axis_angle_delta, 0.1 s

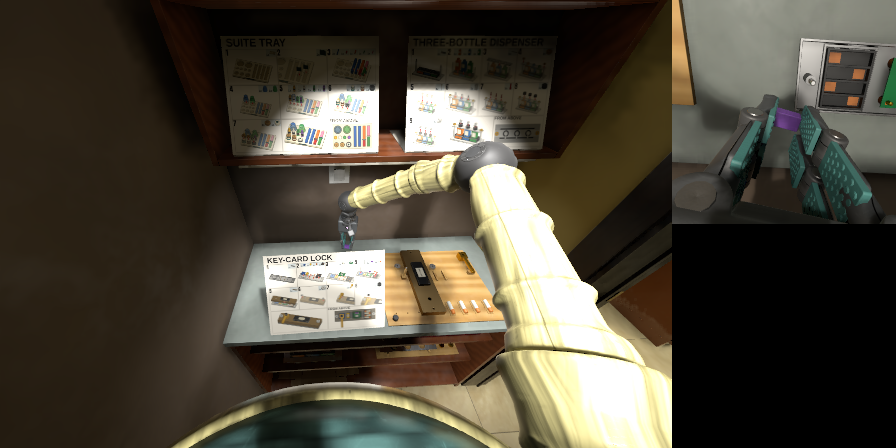R 860 -90 102, -1 -1 -100, 23 97 -1, 23. Base. Camera 135 -4 844, 76 -4 -65, -5 -100 0

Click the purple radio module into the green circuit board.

position: -0.4 5.4 -0.3; rotation: 0.11 -0.11 0.99 4.6; gripper: 1.4
base: 0.0 0.0 0.0
